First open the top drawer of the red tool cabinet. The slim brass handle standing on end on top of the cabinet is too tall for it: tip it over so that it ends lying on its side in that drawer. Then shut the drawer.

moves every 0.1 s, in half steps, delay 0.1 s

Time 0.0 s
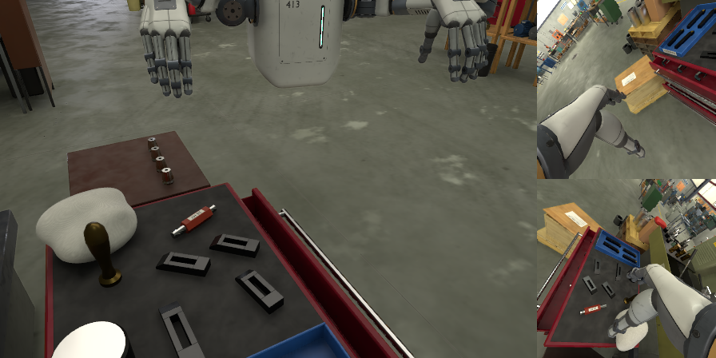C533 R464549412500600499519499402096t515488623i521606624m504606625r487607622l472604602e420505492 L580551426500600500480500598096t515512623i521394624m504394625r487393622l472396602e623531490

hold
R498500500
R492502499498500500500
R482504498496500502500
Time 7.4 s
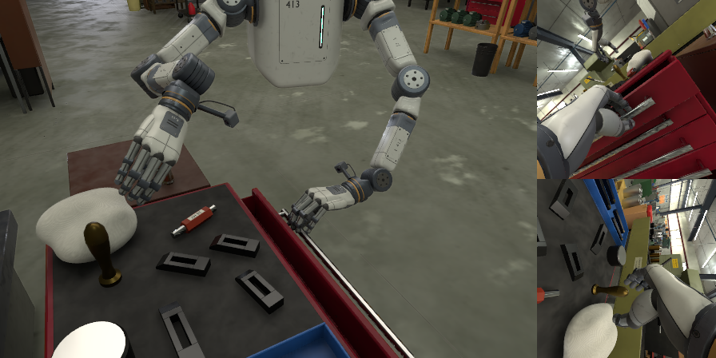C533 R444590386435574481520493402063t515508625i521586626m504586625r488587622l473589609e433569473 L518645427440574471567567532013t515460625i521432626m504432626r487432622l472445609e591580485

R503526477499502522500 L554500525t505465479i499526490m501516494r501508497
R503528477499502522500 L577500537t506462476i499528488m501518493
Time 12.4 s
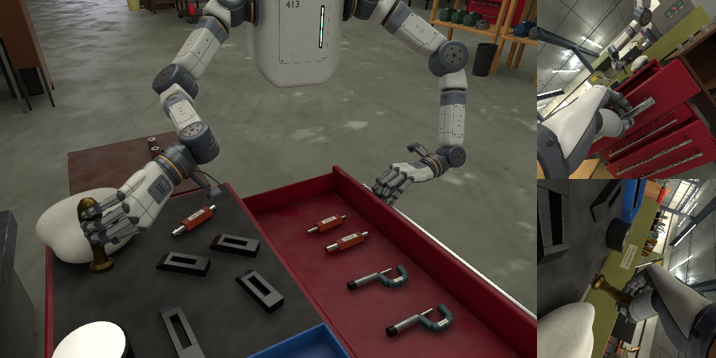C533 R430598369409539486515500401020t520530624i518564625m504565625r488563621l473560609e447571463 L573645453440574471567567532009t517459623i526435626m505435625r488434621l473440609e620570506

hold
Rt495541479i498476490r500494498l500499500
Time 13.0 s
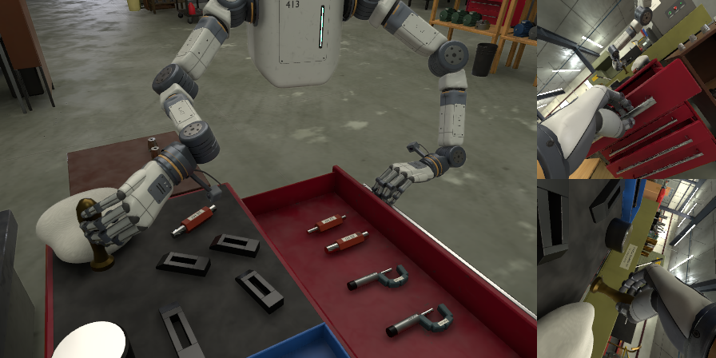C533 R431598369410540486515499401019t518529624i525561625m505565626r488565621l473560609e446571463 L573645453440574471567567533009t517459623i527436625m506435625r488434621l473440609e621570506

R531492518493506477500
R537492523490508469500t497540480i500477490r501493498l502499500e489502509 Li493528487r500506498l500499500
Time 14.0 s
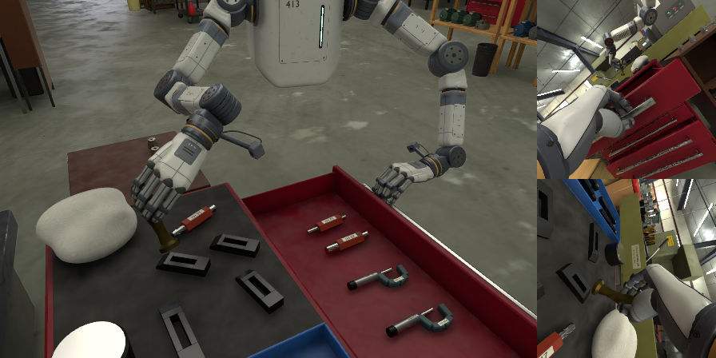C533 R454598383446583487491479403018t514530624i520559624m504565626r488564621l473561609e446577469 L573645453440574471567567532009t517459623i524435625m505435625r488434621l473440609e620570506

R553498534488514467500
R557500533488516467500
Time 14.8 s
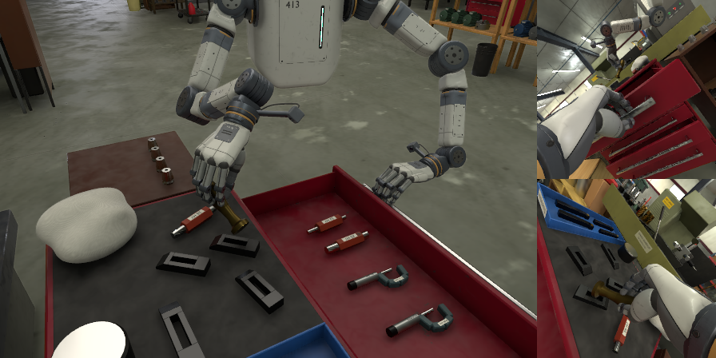C533 R481602398487597481454477414017t513529624i521558625m503564626r488564621l473562609e459590477 L573645453440574471567567532009t517459623i524435625m505435625r488434621l473440609e621570506

R581518548493528475500t503544478i499481491l501499499
R585522548495530478500
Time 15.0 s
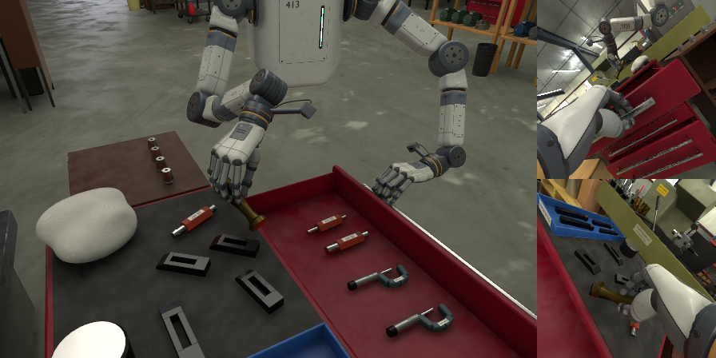C533 R490604403494597478443479420017t513529624i521558625m503564626r488564621l473562609e466593479 L573645453440574471567567532009t517459623i524435625m505435625r488434621l473440609e621570506

R585526548498534484500e576514514
R580536546500534486500e573510517
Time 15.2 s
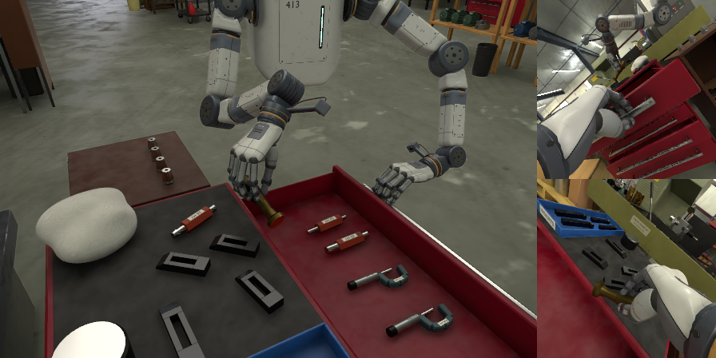C533 R500607408500597477433483428017t513529624i520558625m503564626r488564621l473562608e474595481 L573645453440574471567567532009t517459623i524435625m505435625r488434621l473440609e620570506

R572550541498534484500e568510526
R550570532496532482500e547514538
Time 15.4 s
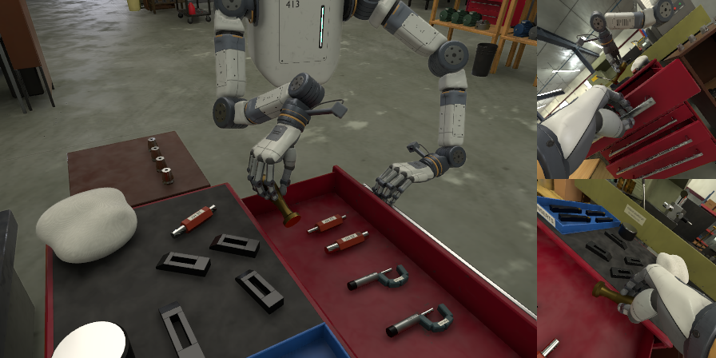C533 R508612413502597477423487438017t513529624i519558625m503564626r488564621l473562608e482596484 L573645453440574471567567532009t517459623i524435625m505435625r488434621l473440609e620570506

R520586518493528477500e518516544
R501600508491522475500e496518545
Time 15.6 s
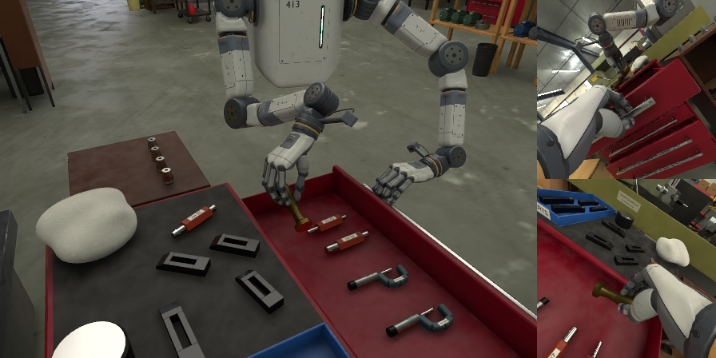C533 R513621416506596474415491447017t513529624i519558625m503564626r488564621l473562608e484598489 L573645453440574471567567532009t517459623i524435625m505435625r488434621l473440609e620570506

R494598501490514481500e486512534
R494590501495510489500t504544478m502484493l500499500e479506513
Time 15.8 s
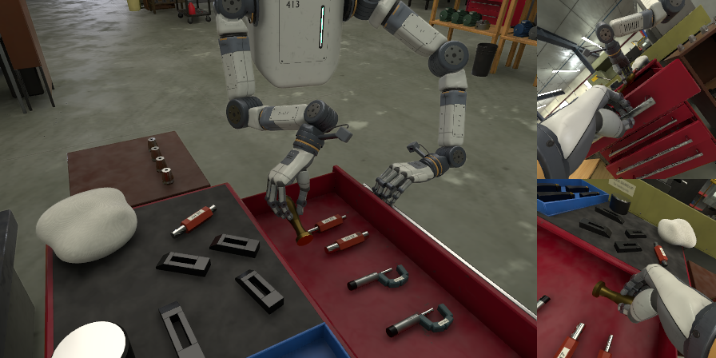C533 R513633416513595470411497454017t513529624i519558625m503564626r488564621l473562608e483600493 L573645453440574471567567532009t517459623i524435625m505435625r488434621l473440609e621570506

R496564501497504494500e481500496
R496544501t505545478i500479491m502483493
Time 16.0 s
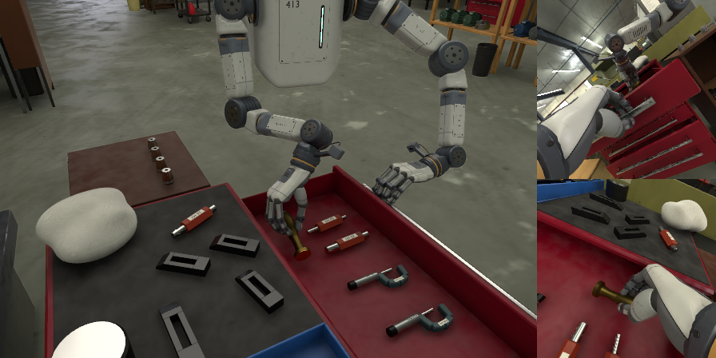C533 R513642416515594468410500456017t513529624i519558625m503564626r488564621l472561608e481600493 L573645453440574471567567532009t517459623i524435625m505435625r488434621l473440609e621570506

R498530502
R500526502t502525492i500489497m501491497r500496499
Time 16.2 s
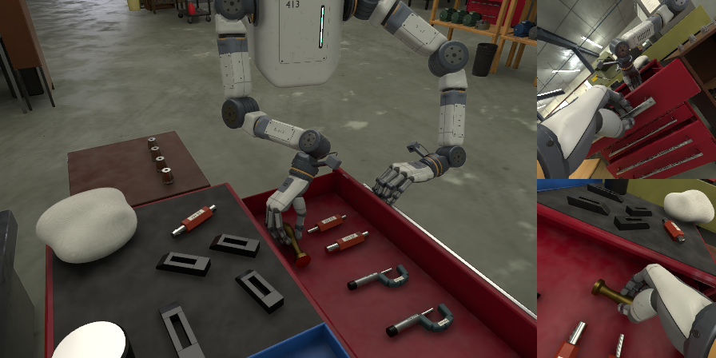C533 R512646415516593466410500456017t513529624i520558625m503564626r488564621l472561609e481600493 L573645453440574471567567532009t517459623i524435625m505435625r488434621l473440609e620570506

Rt500501500i499500500m499500500r499500500l499500500
Rt500499499i499503500m500503499r500503500l499503500
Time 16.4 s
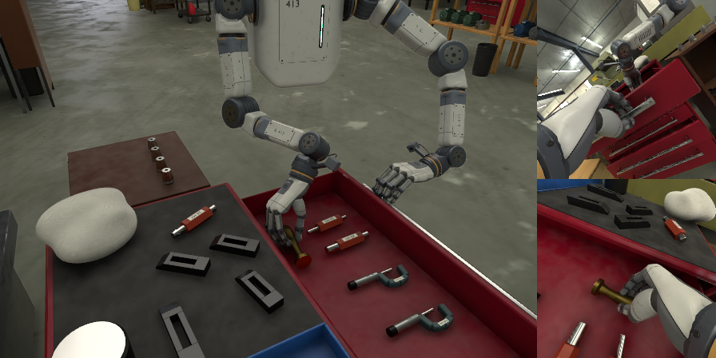C533 R513646415516592465410499456018t513528625i521558625m503564626r488564621l473561608e481600493 L573645453440574471567567532009t517459623i524435625m505435625r488434621l473440609e620570506

Rt500498499i499505500m500505500r500505500l499504500
Rt501493499i499512501m500510500r501507500l500511501
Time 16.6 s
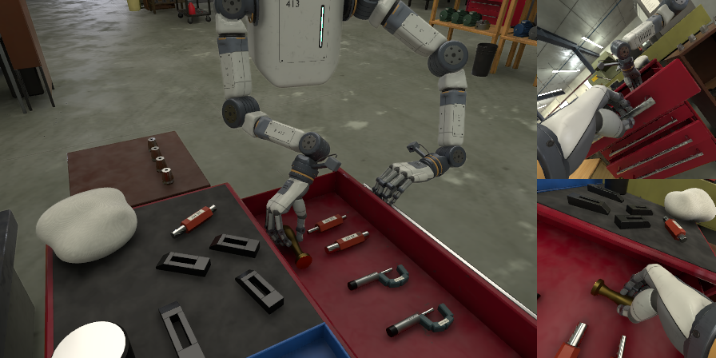C533 R513646415516593466410499456022t513525625i520559624m503565626r488565621l472562608e481600493 L573645453440574471567567532009t517459623i524435625m505435625r488434621l473440609e620570506

Rt501489500i500518501m501512500r500511500l500513501
Rt502490500i501517500m501507499r500507500l500511500
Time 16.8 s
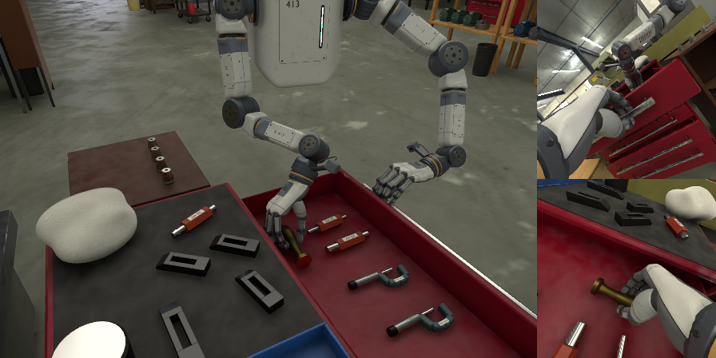C533 R512648416516593467410500456032t513522624i519567625m503571626r488570621l471569609e481600493 L573645453440574471567567532009t517459623i524435625m505435625r488434621l473440609e621570506

R500500502t501497500i501507500l501506500
Rt501501500i501500500r500502501l501503500
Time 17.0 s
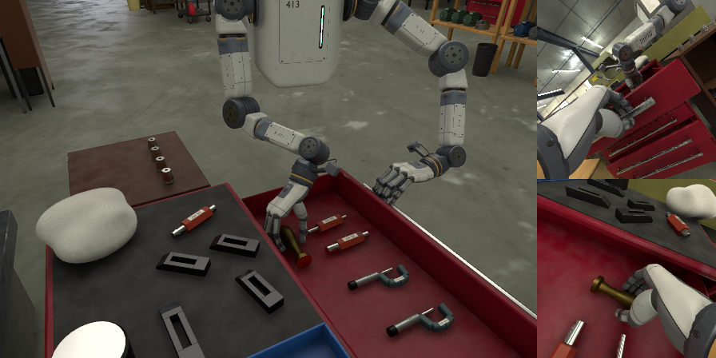C533 R512649416516593468410500456047t515515624i520578625m504576626r488575621l472576609e481600493 L573645453440574471567567532009t517459623i524435625m505435625r488434621l473440609e621570506

Rt500503500i501496500m500499500
Rr499501501
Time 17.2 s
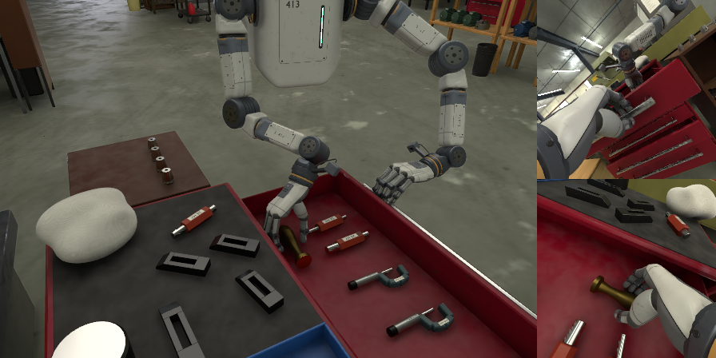C533 R512649416516593468410500456045t515517624i521577625m504576625r488576621l472578609e481600493 L573645453440574471567567532009t517459623i524435625m505435625r488434621l473440609e621570506

Ri500499500r499501500
hold
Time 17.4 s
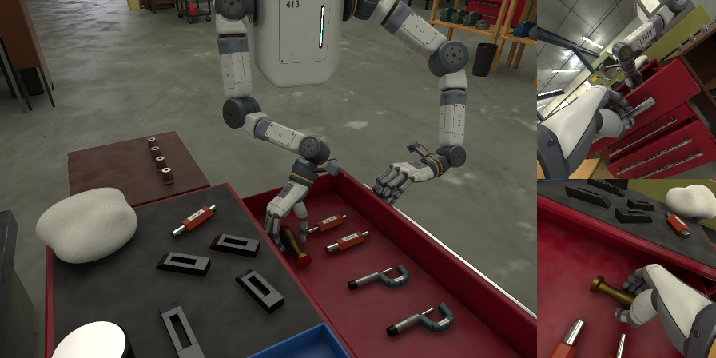C533 R512648416516593468410500456042t515518624i521575625m504575625r487576622l473578609e481600493 L573645453440574471567567532009t517459623i524435625m505435625r488434621l473440609e621570506

hold
R500490500
R500476500e487498490 Lt506465480r501506498l500499500
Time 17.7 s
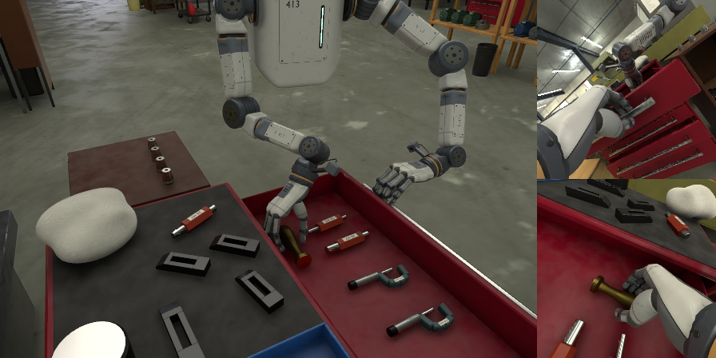C533 R512648416516593468410500456042t515518624i521575625m504575625r487576622l473578609e481600493 L573645453440574471567567532009t517459623i524435625m505435625r488434621l473440609e621570506

R500454500e479496480
R500434498500498500500e484496482
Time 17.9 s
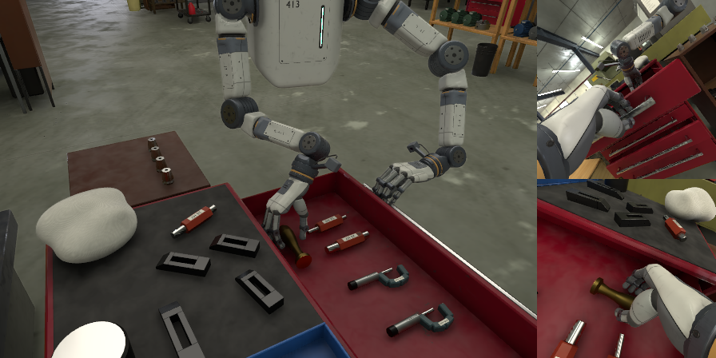C533 R512643416516593468410500456042t515518624i521575625m504575625r487576622l473578609e479599491 L573645453440574471567567532009t517459623i524435625m505435625r489434621l473440609e621570506

R500414498500492500500r500499500e486496486 L494502499
R500400498500486500500e484494484 L483502494r500505499l500501500
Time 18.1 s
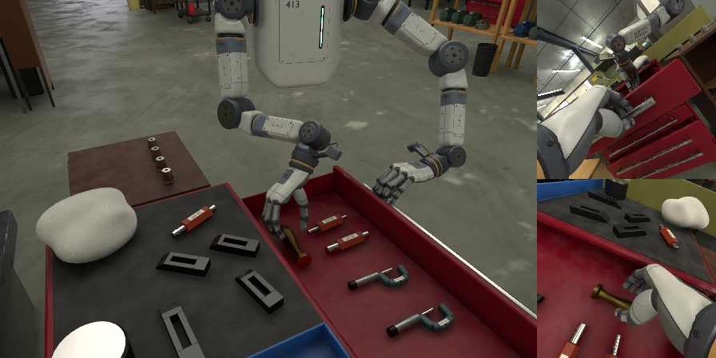C533 R512634416516593468411500454042t515518624i521575625m504575625r487576622l473578609e477599490 L573645453440574471567567532009t517460624i524436625m505435625r489435621l473439609e621570506

R500394498500482500500e485490478 L462502483
R495394495500480500500e486488470 L438502472t505463479m499514494
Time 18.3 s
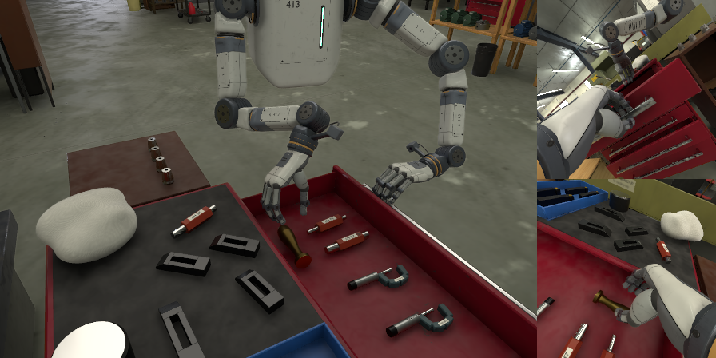C533 R512622416519593469414500448042t515518624i521575625m504575625r487576622l473578609e476598487 L571645452440575471567566532009t517460624i524437625m505436625r489435621l473440609e620570505

R480400486500478500500e477484465 L416502460
R461412479502474500500e466482468 L406502456
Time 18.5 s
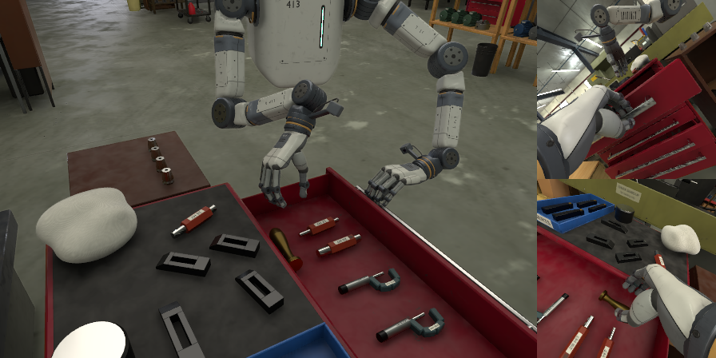C533 R511611415521593471419500441042t515518624i521575625m504575625r487576622l473578609e473596483 L563645448440575471567567532009t517460624i524437625m504436625r489435621l473440609e618571503

R437438468502474500500e451486482 L397502453
R418464458500474500500 L395502451
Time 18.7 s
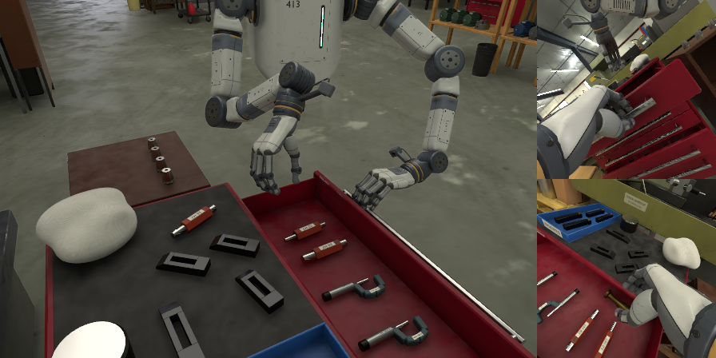C533 R504603412524593474426500433042t515518624i521575625m504575625r487576622l473578609e468595481 L553645444440575471567567532009t517460624i524437625m504436625r489435621l473440609e614573499

R418480458500478500500 L393502451
R427490465500482500500 L393502451
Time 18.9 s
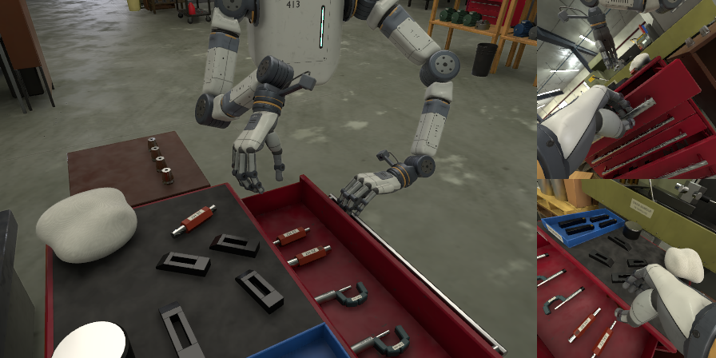C533 R495600408526593476432500427042t515518624i521575625m504575625r487576622l473578609e461593481 L543645439440575471567567532009t517460624i524437625m504436625r489435621l473440609e609575495

R448496474500488500500 L395502451
R470498484500492498500 L397502453
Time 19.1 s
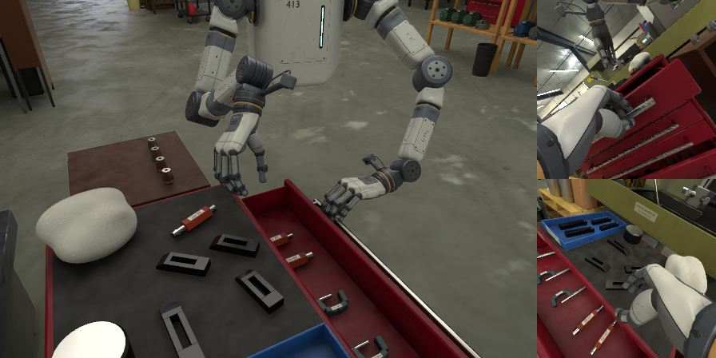C533 R489600405527593477436500423042t515518624i521575625m504575625r487576622l473578609e456592481 L532645433440575471567567532009t517460624i524437625m504436625r489435621l473440609e603578491

R487500492 L399502454
L406502456
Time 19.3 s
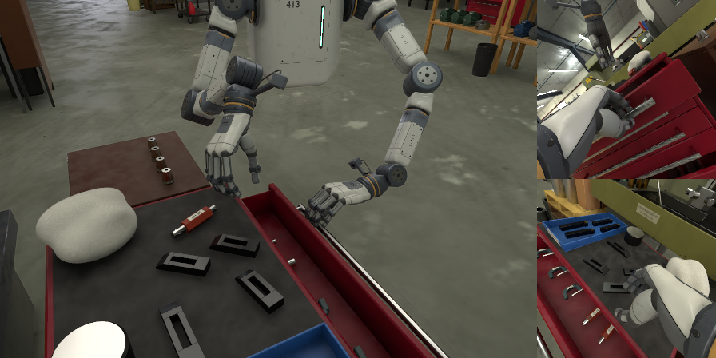C533 R488600404528593478437500422042t515518624i521575625m504575625r487576622l473578609e455591481 L522645428440575471567567532009t517460624i524437625m504436625r489435621l473440609e595580487

L419502464
L434500470
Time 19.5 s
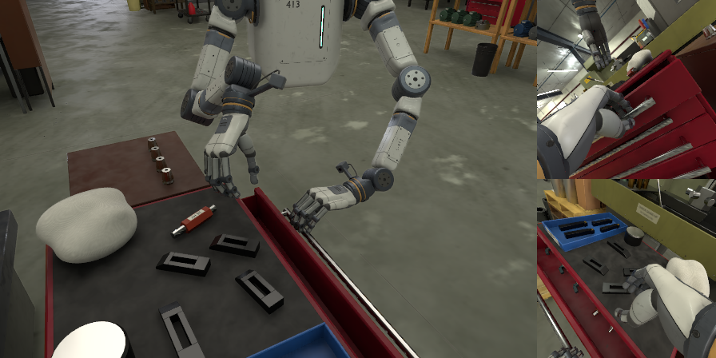C533 R488600404528593478437500422042t515518624i521575625m504575625r487576622l473578609e455591481 L514645424440574471567567532009t517460624i524437625m504436625r489435621l473440609e587581484

L451502478
L462502485
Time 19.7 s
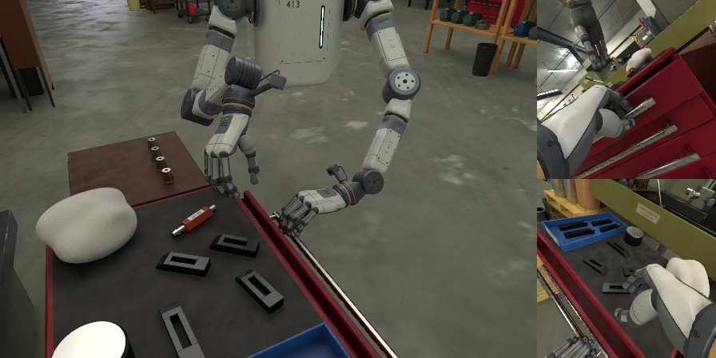C533 R488600404528593478437500422042t515518624i521575625m504575625r487576622l473578609e455591481 L509645422440574471567567532009t517460624i524437625m504436625r489435621l473440609e581581482

L470502488
L479502493
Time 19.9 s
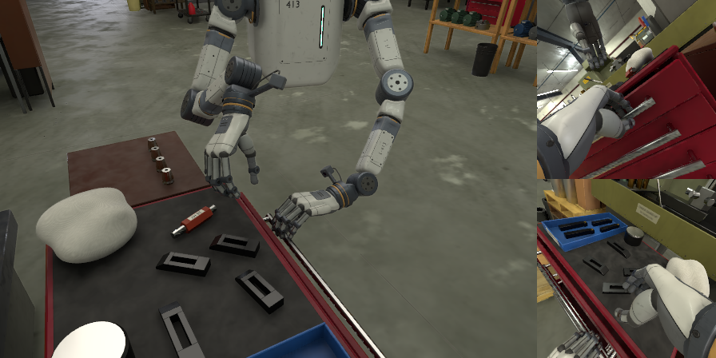C533 R488600404528593478437501422042t515518624i521575625m504575625r487576622l473578609e455591481 L505645420440574471567567532009t517460624i524436625m504436625r489435621l473440609e577581481

L492502499r500506498
hold
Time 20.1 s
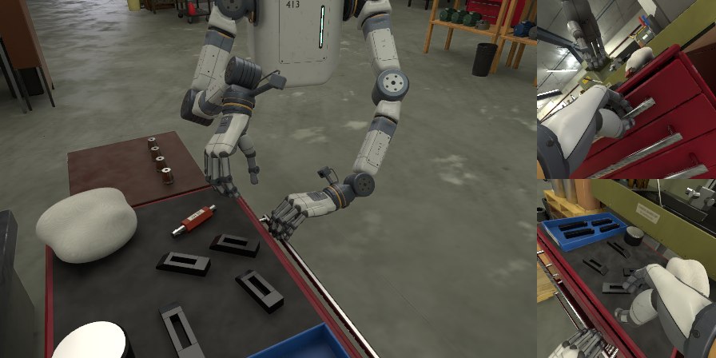C533 R488600404528593477437500422042t515518624i521575625m504575625r487576622l473578609e455591481 L505645420440575470567567532009t517460624i524437625m504436625r489435621l473440609e576581481

hold
hold
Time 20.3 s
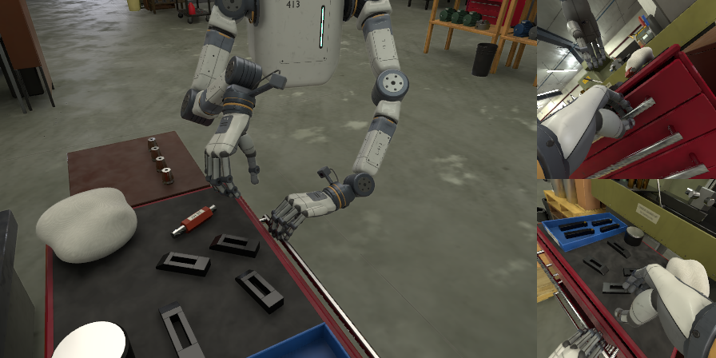C533 R488600404528593478437500422042t515518624i521575625m504575625r487576622l473578609e455591481 L505645420440575470567567532009t517460624i524437625m504436625r489436621l473440609e577581481

hold
R498502498
R498504498
hold
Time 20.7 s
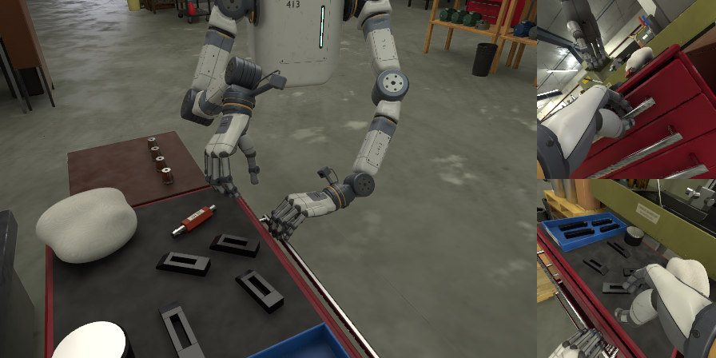C533 R488600404528593478437500422042t515518624i521575625m504575625r487576622l473578609e455591481 L505645420440575470567567532009t517460624i524437625m504436625r489436621l473440609e576581481

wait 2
Lt502480491i497514495m501507497r500503499
Lt500501500i500501500m500501500r500501500
Lt500502500i501498500m500498500r500498500l500498500
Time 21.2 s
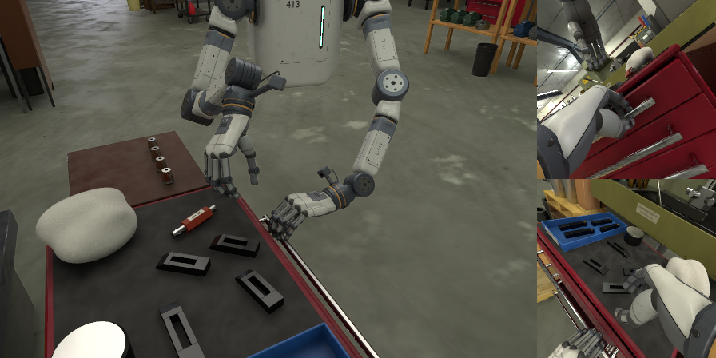C533 R488600404528593478437500422042t515518624i521575625m504575625r487576622l473578609e455591482 L505645420440574470567567532010t516461624i523436625m505436625r489435621l473440609e576581481

Lt500504500i501496500m499496500r500495500l500495500
Lt500511500i500492500m500492500r500493500l500491500
